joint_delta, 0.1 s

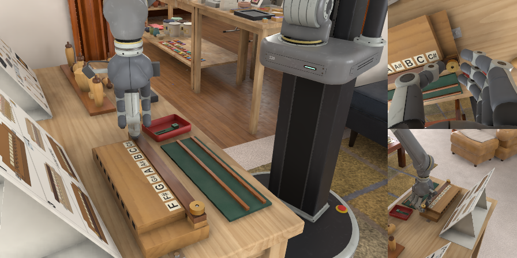R joints -6 37 -21 96 2 57 89, 652 -100 79, 0 0 -100, -60 -80 0, 32, tips 0 -28 176, 30 25 178, 0 27 179, -30 24 178. Torso joints 718. Camera 1088 528 476, -63 -62 -48, -71 71 1

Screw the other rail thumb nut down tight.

R562490584499437489276499t500500500i500501500m500499499r500501500 T501
